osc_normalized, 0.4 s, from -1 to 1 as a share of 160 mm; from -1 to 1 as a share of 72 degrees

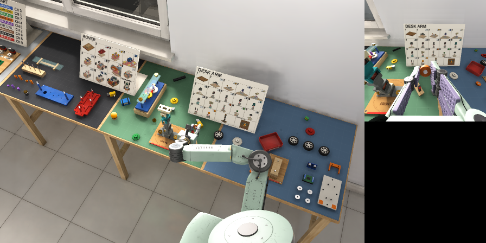R 699 396 256, 90 1 -44, 2 -100 0, 23. Base. Camera -178 27 1669, 51 26 -82, 41 -91 -3

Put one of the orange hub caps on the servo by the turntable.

[-0.128, 0.434, -0.377, 0.004, -0.134, -0.007, 0.76, 0.000, 0.000, 0.000]
